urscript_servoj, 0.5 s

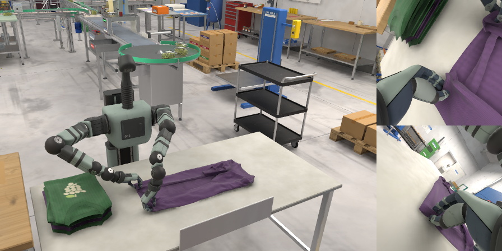R joints 105 56 41 126 1 -13 -115, 355 -75 817, 3 38 -92, 5 92 38, 9, tips 13 27 105, 18 49 106, 4 49 106, -11 47 103. L joints 103 -16 43 46 33 -48 -98, 550 -73 815, 2 32 -95, 7 95 32, 11, tips 13 -26 104, 18 -51 105, 3 -50 105, -10 -49 102. Torso joints 656. Base. Camera 1827 -592 1925, -79 44 -43, 48 88 2
servoj([1.8385, 0.9782, 0.7234, 2.1980, 0.0261, -0.2325, -2.0047]) # right
rq_move(227) # right
set_thumb([0.013, 0.027, 0.105]) # right
set_index([0.018, 0.049, 0.106]) # right
set_middle([0.004, 0.049, 0.106]) # right
set_ring([-0.011, 0.047, 0.103]) # right
servoj([1.7921, -0.2710, 0.7586, 0.7959, 0.5775, -0.8318, -1.7043]) # left
rq_move(219) # left
set_thumb([0.013, -0.026, 0.104]) # left
set_index([0.018, -0.051, 0.105]) # left
set_middle([0.003, -0.050, 0.105]) # left
set_ring([-0.010, -0.049, 0.102]) # left
set_torso([0.656])
set_base([0.000, 0.000, 0.0000])

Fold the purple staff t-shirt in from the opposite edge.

servoj([1.8004, 0.9711, 0.7298, 2.1836, -0.0168, -0.2411, -2.0176]) # right
rq_move(255) # right
set_thumb([0.013, 0.037, 0.104]) # right
set_index([0.018, 0.038, 0.104]) # right
set_middle([0.003, 0.038, 0.105]) # right
set_ring([-0.010, 0.039, 0.103]) # right
servoj([1.7988, -0.3180, 0.7019, 0.7610, 0.5993, -0.8649, -1.6974]) # left
rq_move(255) # left
set_thumb([0.013, -0.034, 0.104]) # left
set_index([0.018, -0.043, 0.105]) # left
set_middle([0.003, -0.039, 0.105]) # left
set_ring([-0.010, -0.040, 0.102]) # left
set_base([0.000, 0.000, -0.0001])
